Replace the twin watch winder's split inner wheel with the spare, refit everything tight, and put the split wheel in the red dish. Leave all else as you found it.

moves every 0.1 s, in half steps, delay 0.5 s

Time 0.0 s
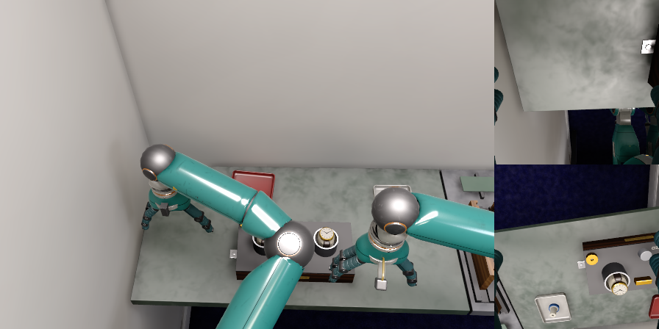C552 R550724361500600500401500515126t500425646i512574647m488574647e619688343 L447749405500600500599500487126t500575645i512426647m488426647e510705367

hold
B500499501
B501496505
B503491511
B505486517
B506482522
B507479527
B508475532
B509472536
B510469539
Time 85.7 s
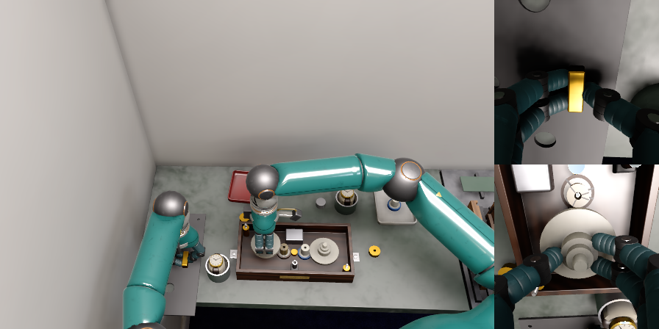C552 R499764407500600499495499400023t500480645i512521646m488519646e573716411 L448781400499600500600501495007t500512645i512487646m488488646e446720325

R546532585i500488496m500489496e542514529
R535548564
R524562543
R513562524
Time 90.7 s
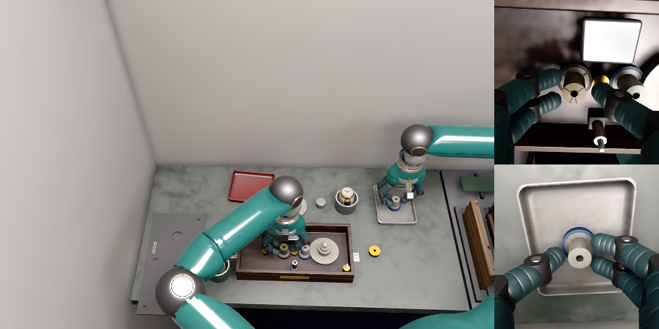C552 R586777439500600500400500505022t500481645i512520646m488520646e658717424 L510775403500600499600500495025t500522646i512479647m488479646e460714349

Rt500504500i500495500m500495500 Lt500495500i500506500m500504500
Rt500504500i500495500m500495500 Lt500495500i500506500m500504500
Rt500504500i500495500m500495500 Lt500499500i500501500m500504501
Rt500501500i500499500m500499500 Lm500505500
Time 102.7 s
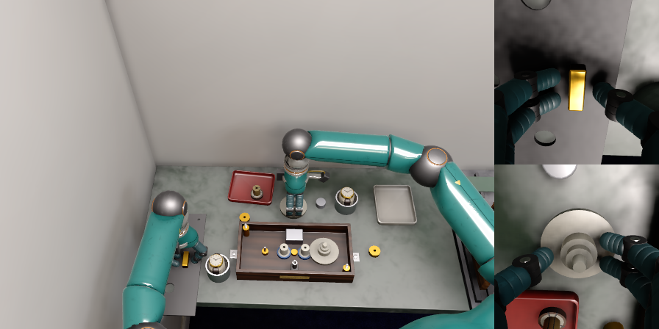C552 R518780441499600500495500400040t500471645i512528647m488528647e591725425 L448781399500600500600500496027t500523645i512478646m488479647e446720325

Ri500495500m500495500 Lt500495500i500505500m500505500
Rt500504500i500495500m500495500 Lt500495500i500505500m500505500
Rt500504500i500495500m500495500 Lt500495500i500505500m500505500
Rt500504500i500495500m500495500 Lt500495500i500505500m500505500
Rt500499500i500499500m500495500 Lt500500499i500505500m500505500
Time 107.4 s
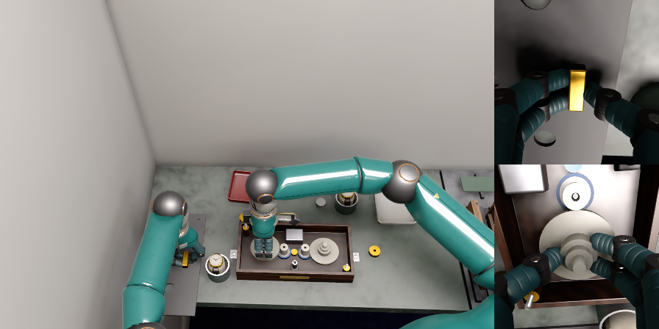C552 R498772406501600498495498400021t500481645i512519647m488518646e572720412 L448781399500600500600500496008t500512645i512488646m488488646e446720325

Rt500527487i500475490m500478491 L500482500
Rt500510497i500491498m500492498 L500462500
Rt500499500i500501500m500501500 L500438500e508470499
R500496500t500498500i500502500m500502500 L502422500e510466499
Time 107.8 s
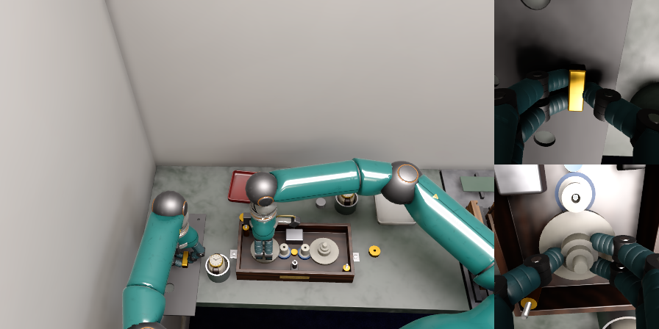C552 R498775406501600498495498400020t500481644i512519647m488518646e572722412 L448781399500600500600500496007t500512645i512488646m488488646e446720325

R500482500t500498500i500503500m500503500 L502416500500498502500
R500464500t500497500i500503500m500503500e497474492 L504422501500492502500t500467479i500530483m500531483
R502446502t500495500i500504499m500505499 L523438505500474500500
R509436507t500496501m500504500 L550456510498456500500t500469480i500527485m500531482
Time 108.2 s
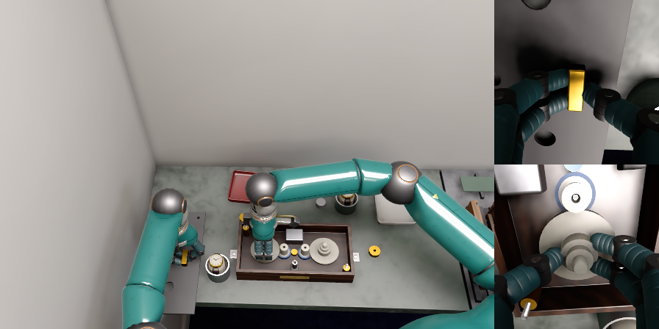C552 R498774406501600498495498400022t500480645i512520647m488518647e572722412 L448776399500600499600500496007t500511644i512487646m488487647e446717325

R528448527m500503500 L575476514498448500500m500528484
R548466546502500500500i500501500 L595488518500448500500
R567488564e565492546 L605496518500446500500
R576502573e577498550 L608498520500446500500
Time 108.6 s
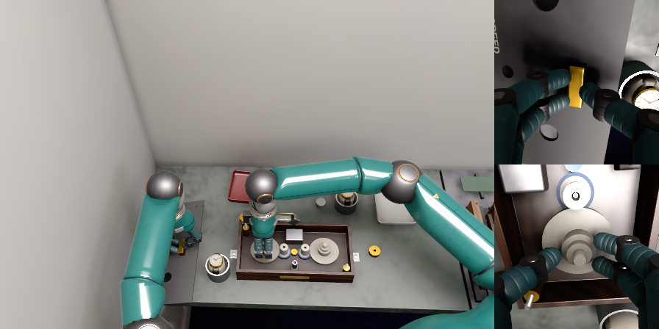C552 R498771406501600498494498400028t500477645i512523647m488521647e572719411 L448761400499600500600501498005t500510644i512490645m488487647e448712326

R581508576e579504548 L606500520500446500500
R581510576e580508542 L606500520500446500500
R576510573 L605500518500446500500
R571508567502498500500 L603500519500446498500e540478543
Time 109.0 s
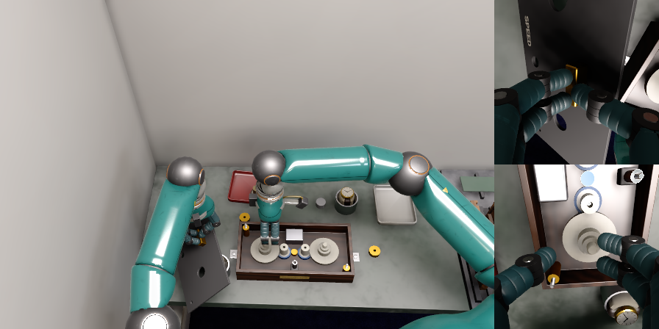C552 R504760411501600499494499400035t500473646i512526646m488525646e577714414 L463755402500600500595500532000t500504641i512488647m488489647e451708330

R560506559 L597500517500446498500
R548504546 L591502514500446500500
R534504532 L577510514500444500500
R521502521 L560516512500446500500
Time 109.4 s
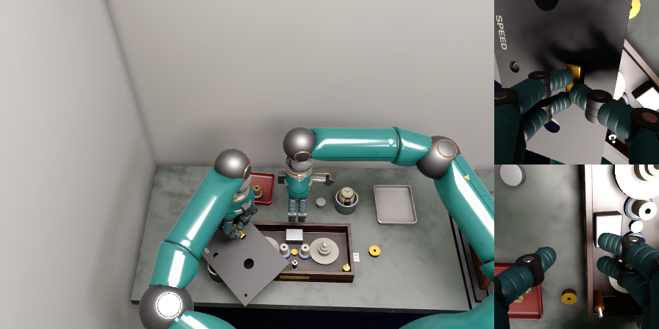C552 R521761427500600499495499400036t500473646i512526646m488525646e594714424 L486755406500600500575500566000t500503641i512489647m488489647e457705339

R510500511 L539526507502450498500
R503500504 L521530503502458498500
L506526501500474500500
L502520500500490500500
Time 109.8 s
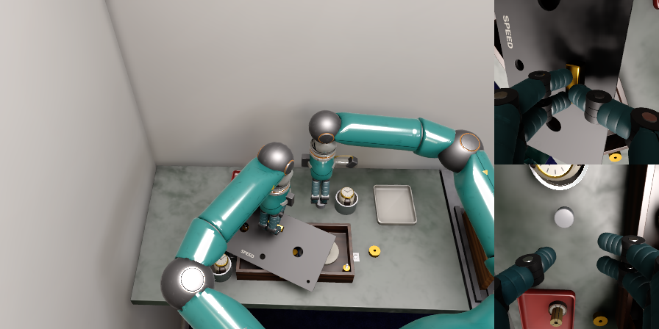C552 R534763439500600500495500400036t500473646i512526646m488525646e607716429 L507755410500600500544500590000t500502639i512488647m488488648e466701348

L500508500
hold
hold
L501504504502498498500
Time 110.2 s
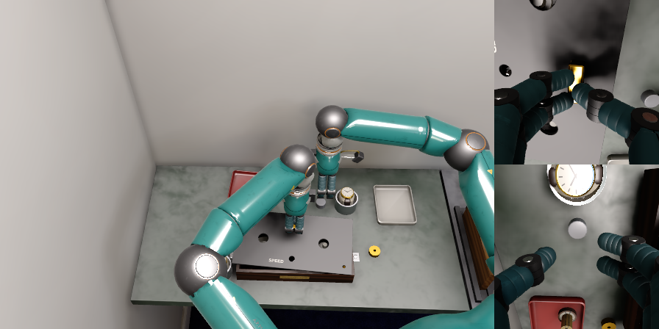C552 R537763442501600500495500400036t500473646i512526646m488525646e609717429 L516760412501600500509500600000t500505642i512490646m488490646e470700353

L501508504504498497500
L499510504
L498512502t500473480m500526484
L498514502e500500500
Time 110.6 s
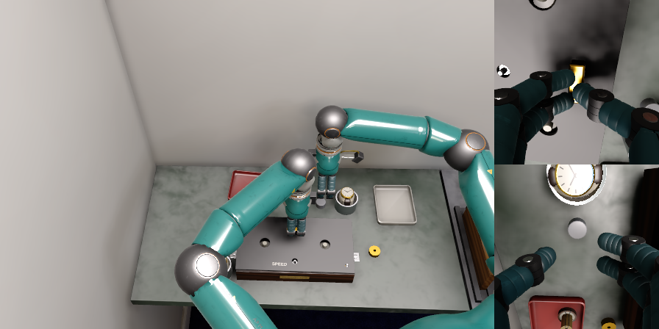C552 R537763442501600500495500400036t500473646i512526646m488525646e609717429 L517762412500600500505500600000t500505642i512490646m488491646e470701353

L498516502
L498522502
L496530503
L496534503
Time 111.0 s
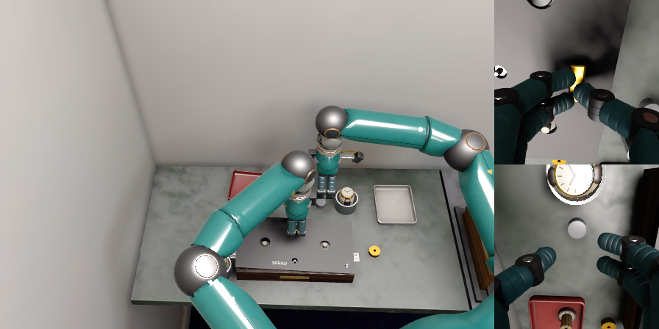C552 R537763442501600500495500400036t500473646i512526646m488525646e609717429 L517764412501600501504499600000t500506643i512491645m488491646e470702353

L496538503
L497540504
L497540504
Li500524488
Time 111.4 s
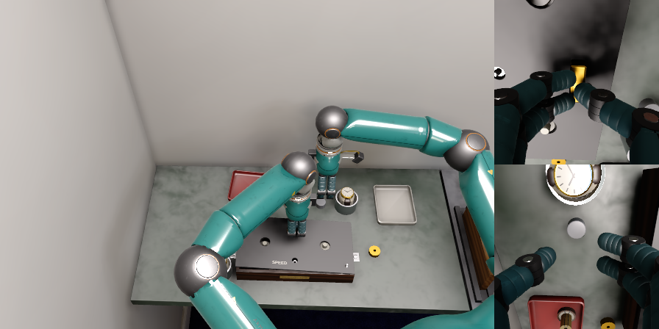C552 R537762442501600500495500400036t500473646i512526646m488525646e609717429 L517764412501600502504498600000t500507643i512491645m488492646e470701353

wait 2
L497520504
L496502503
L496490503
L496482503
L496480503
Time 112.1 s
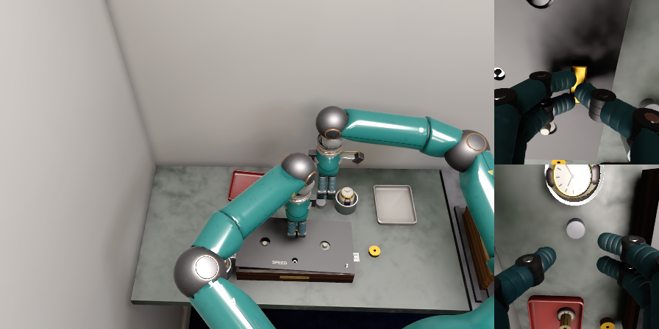C552 R537762442501600500495500400036t500473646i512526646m488525646e609717429 L517764412501600502504498600000t500507643i512492644m488492645e470702353

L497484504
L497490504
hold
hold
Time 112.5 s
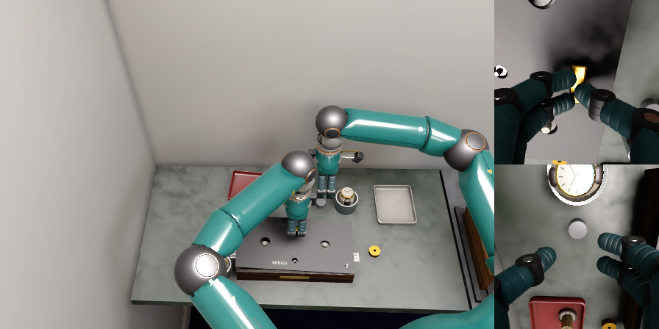C552 R537763442501600500495500400036t500473646i512526646m488525646e609717429 L517763412501600501505499600000t500507643i512491645m488491645e470701353

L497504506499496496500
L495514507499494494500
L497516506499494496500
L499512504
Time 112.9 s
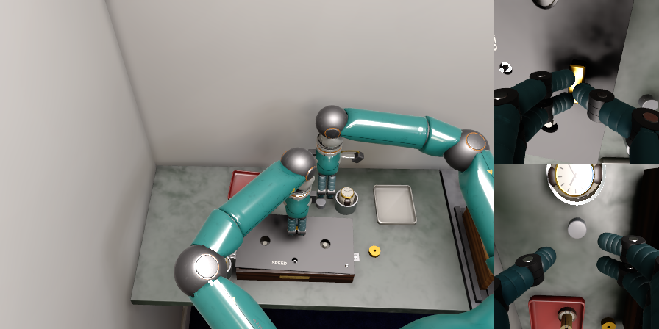C552 R537763442501600500495500400036t500473646i512526646m488525646e609717429 L517761411502600501505499600000t500505642i512490645m488490646e470701352

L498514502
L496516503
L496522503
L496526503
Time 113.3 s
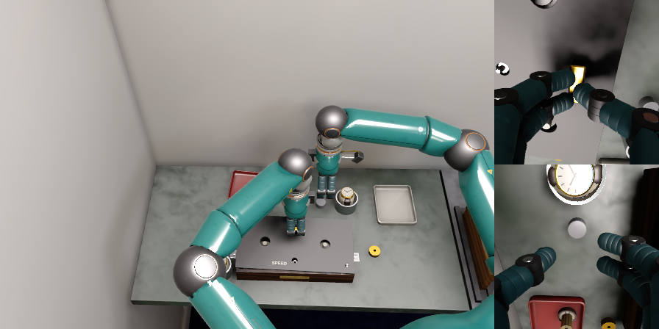C552 R537763442501600500495500400036t500473646i512526646m488525646e609717429 L517763412504600500503500600000t500506642i512491645m488491646e470702353

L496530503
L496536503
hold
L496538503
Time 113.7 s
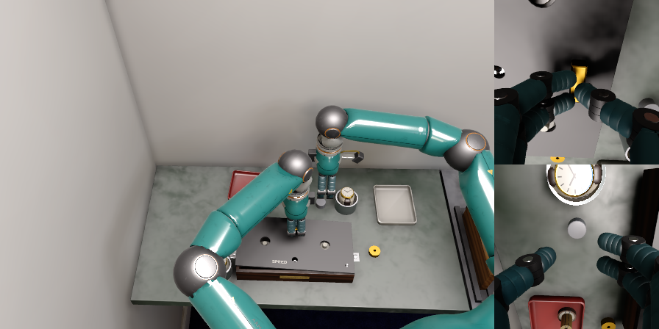C552 R537763442501600500495500400036t500473646i512526646m488525646e609717429 L517764412504600500503500600000t500507643i512492644m488492646e470702353

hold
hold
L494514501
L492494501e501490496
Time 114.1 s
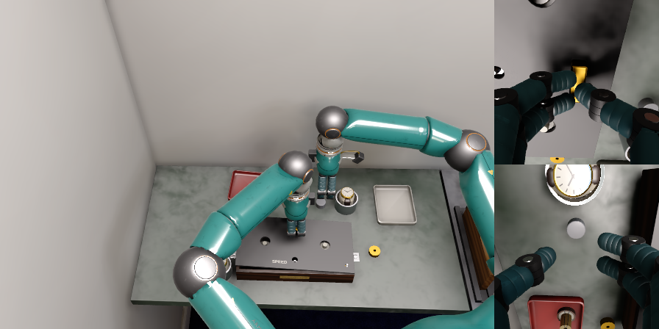C552 R537762442501600500495500400036t500473646i512526646m488525646e609717429 L517764412504600501503499600000t500507643i512492644m488492645e469703353

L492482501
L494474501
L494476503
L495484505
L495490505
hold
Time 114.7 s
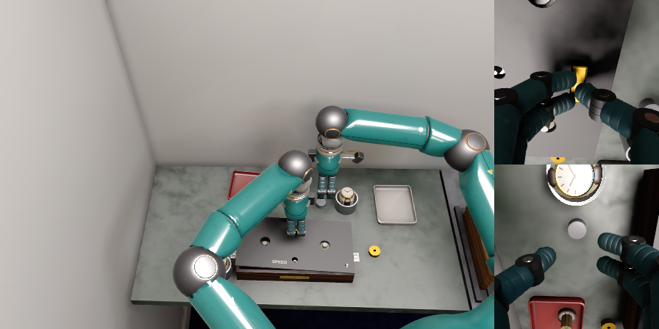C552 R537763442501600500495500400036t500473646i512526646m488525646e609717429 L517763412504600499503501600000t500506643i512491645m488491646e470701352

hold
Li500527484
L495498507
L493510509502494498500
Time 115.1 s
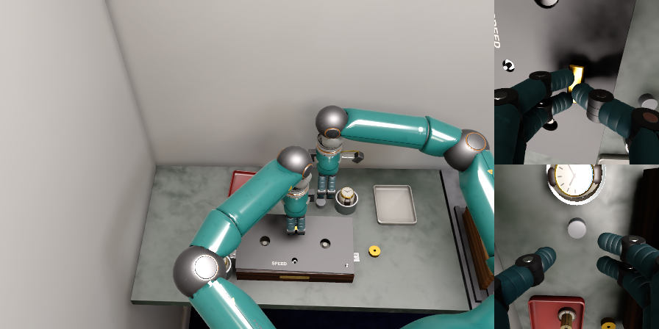C552 R537763442501600500495500400036t500473646i512526646m488525646e609717429 L517760411504600499503501600000t500505642i512490646m488489647e470700352

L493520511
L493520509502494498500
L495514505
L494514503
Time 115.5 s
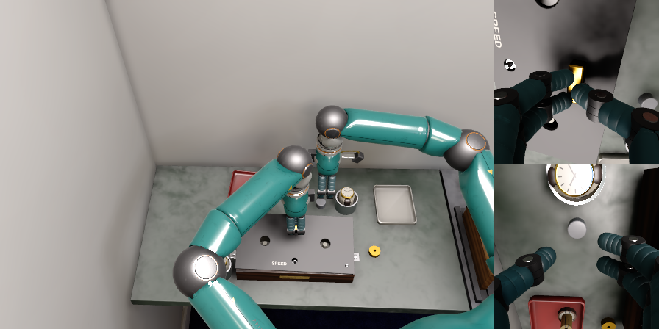C552 R537763442501600500495500400036t500473646i512526646m488525646e609717429 L517760411504600499503501600000t500504642i512490646m488489647e470700352

L492516503
L492520503
L492524503
L492530503i500525487
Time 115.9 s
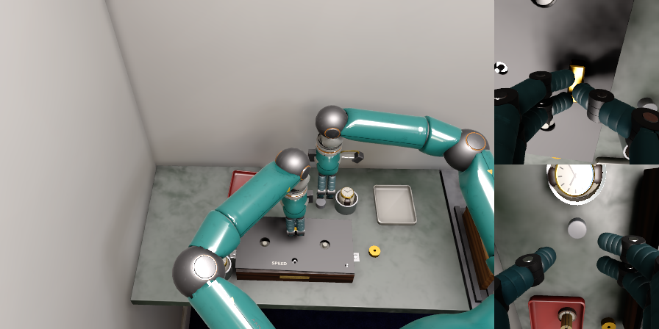C552 R537763442501600500495500400036t500473646i512526646m488525646e609717429 L517763412505600499501501600000t500505642i512490645m488490647e469702352

L492534503
hold
L492536503
hold
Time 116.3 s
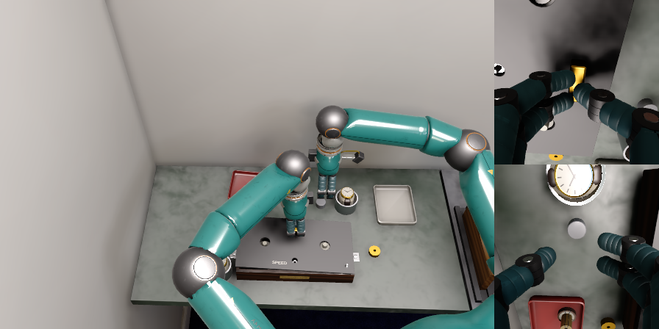C552 R537762442501600500495500400036t500473646i512526646m488525646e609717429 L517764412505600500501500600000t500506642i512491645m488490646e469702352

hold
L490508501
L490482499
L490468501
L494462503
L495474507i500527484
L493482509
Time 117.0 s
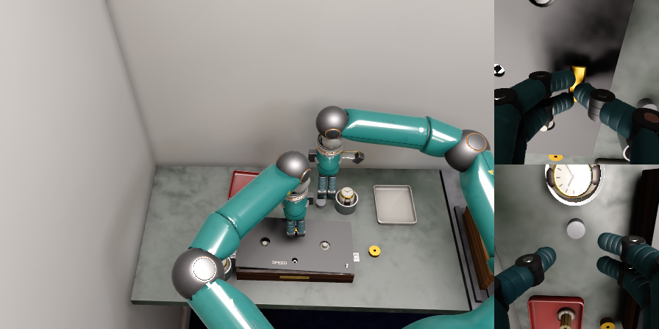C552 R537762442501600500495500400036t500473646i512526646m488525646e609717429 L517764412505600501501499600000t500506642i512491644m488491646e469702352

hold
Lt500485491i500519490m500519490
Lt500515511i500494505m500494505
Lt500512510i500496505m500496505
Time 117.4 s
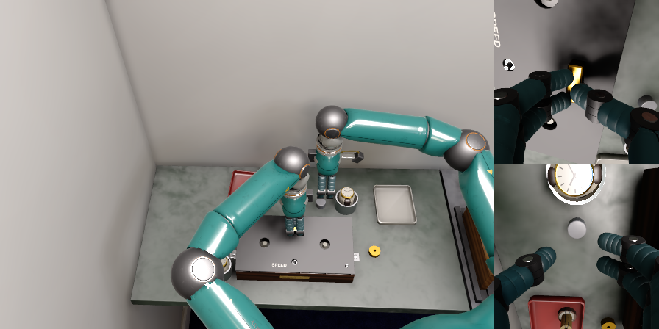C552 R537762442501600500495500400036t500473646i512526646m488525646e609717429 L516759411506600499501501600000t500503641i512489647m488488647e469701351

Lt500512507i500496502m500497502
Lt500495498i500511495m500511495
Lt500493497i500512494m500512494
Lt500504501i500502497m500502497
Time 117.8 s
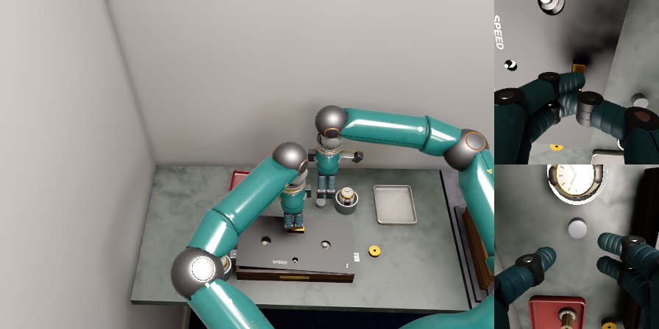C552 R537763442501600500495500400036t500473646i512526646m488525646e609717429 L515757412506600500500500600000t500494636i512499642m488499643e469700351

Lt500520505i500487501m500486501
Lt500528506i500480502m500480502
Li500481503m500481503
Lm500489501
Li500496500m500496500
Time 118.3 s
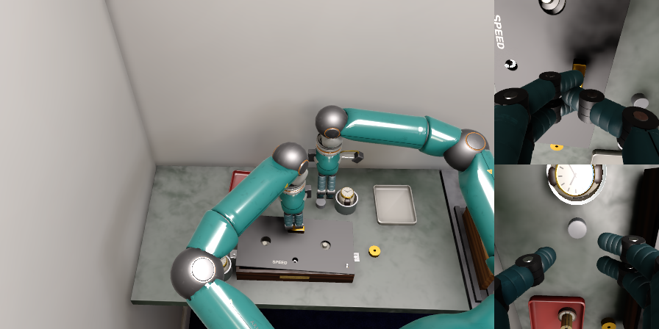C552 R537763442501600500495500400036t500473646i512526646m488525646e609717429 L515757412506600500500500600000t500496639i512497645m488498645e469700351

Lt500501500
L504504499500502502500
L508514501501504504500t500499500
L512526500503506508500i500501500
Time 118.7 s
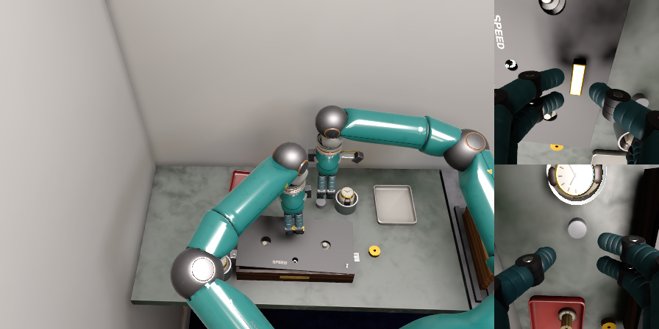C552 R537763442501600500495500400036t500473646i512526646m488525646e609717429 L515757412506600500500500600027t500523645i512479647m488479647e469700351

L510538501503508510500e511500511
L506538501504508512500
L504528499503506510500
L502516500503504506500
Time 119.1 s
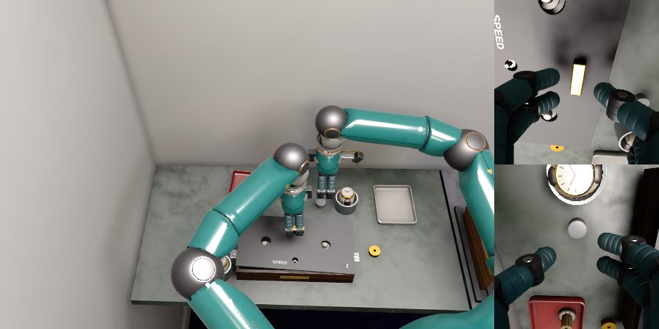C552 R537763442501600500495500400036t500473646i512526646m488525646e609717429 L516759412504600500501500600029t500524645i512477647m488478647e470700352

L498508500
hold
hold
Lm500501500
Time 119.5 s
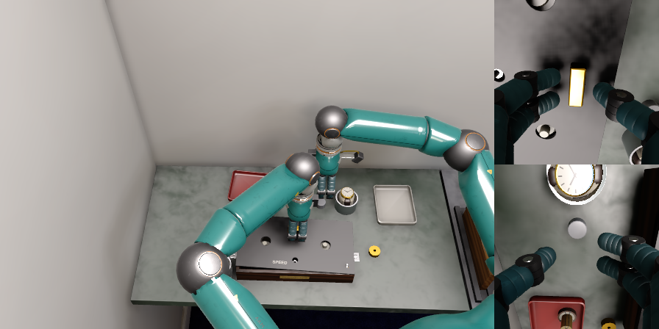C552 R537763442501600500495500400036t500473646i512526646m488525646e609717429 L517765412497600502506498600028t500523645i512478647m488477647e471701353

Lt500496500i500505500m500506500
hold
Lt500496500i500505500m500506500
Lt500496500i500505500m500506500
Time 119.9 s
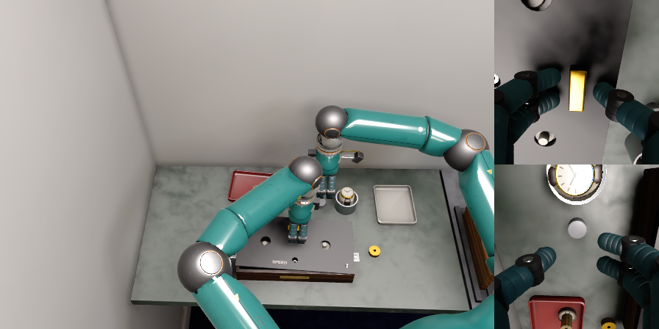C552 R537763442501600500495500400036t500473646i512526646m488525646e609717429 L517767412496600503508497600028t500523645i512478647m488478647e472701354

Lt500496500i500505500m500506500
Lt500496501i500505500m500506500
Lt500496501i500506500m500506500
Lt500497499i500503499m500504499
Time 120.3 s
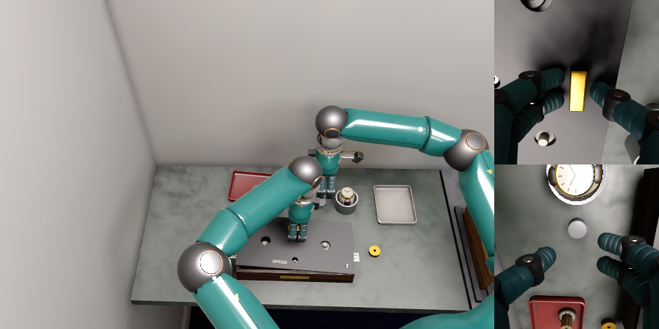C552 R537763442501600500495500400036t500473646i512526646m488525646e609717429 L517767412496600503508497600019t500519645i512483647m488483647e472701354

Lt500482491i500514494m500515493
Lt500469481i500524487m500525486
Lt500464475i500529483m500530482
Lt500465477
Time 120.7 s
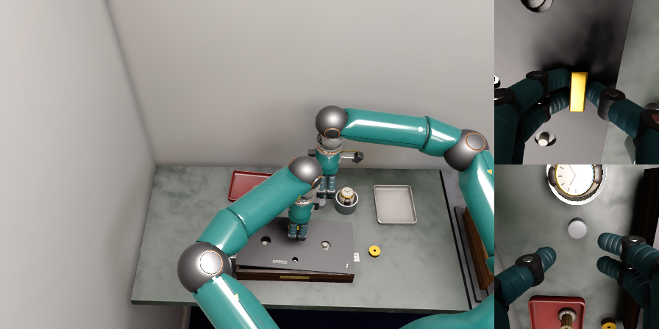C552 R537763442501600500495500400036t500473646i512526646m488525646e609717429 L517767412496600503508497600012t500516646i512487647m488487648e472701354

Li500529484m500531483
hold
hold
L500498500
L500496500
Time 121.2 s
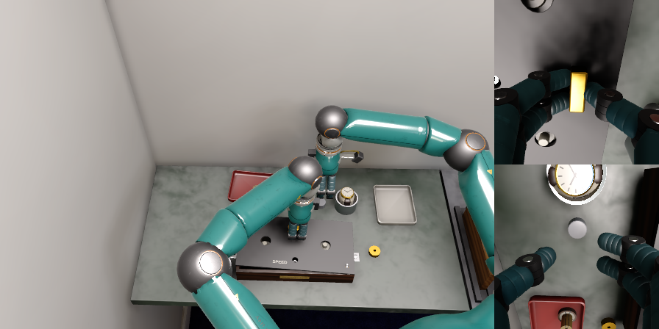C552 R537763442501600500495500400036t500473646i512526646m488525646e609717429 L517767412496600503508497600007t500513645i512489646m488489647e471701354

L500494500500498500500
L498496498500496500500
L496496497500496500500
L496496497498496498500
L498498498
L498502500
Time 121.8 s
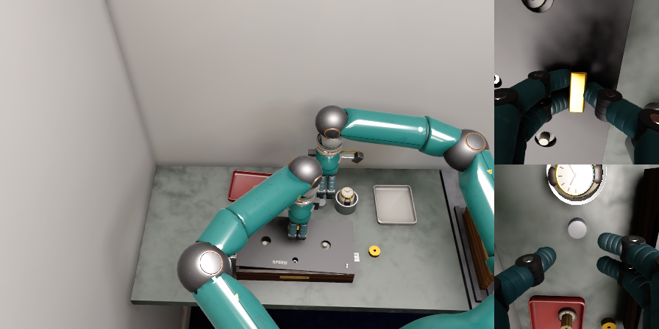C552 R537763442501600500495500400036t500473646i512526646m488525646e609717429 L517766412496600503508497600007t500513645i512489646m488489647e472701354

L500504500500500498500
L500506500497500496500
L500510500497500496500
L500512502
